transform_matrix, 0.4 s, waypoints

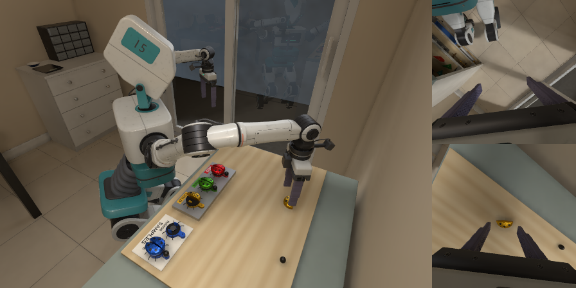R 415 -552 65, 0 0 -100, -47 -88 0, 76. L 440 201 89, 0 0 -100, 0 100 0, 128. Base. Camera -49 -956 672, 34 74 -58, 91 -42 -1
right matrix: 0.882 -0.471 0.000 0.415 -0.471 -0.882 0.000 -0.552 0.000 0.000 -1.000 0.065; gripper: 0.076
left matrix: -1.000 0.000 0.000 0.440 0.000 1.000 0.000 0.201 0.000 0.000 -1.000 0.089; gripper: 0.128
base: 0.000 0.000 0.000

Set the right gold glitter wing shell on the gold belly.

right matrix: 0.882 -0.471 0.000 0.416 -0.471 -0.882 0.000 -0.553 0.000 0.000 -1.000 0.036
